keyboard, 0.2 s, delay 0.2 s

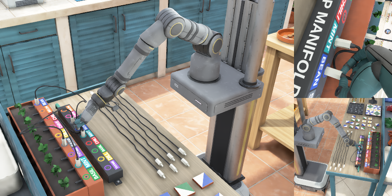R -277 782 1021, -77 63 13, -19 -2 -98, 0, tips 10 31 87, 15 47 91, 6 37 55. Base. Camera 841, 0 54 84, 100 0 0

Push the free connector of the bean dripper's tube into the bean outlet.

> r4 s1 thumb -1 -1 1
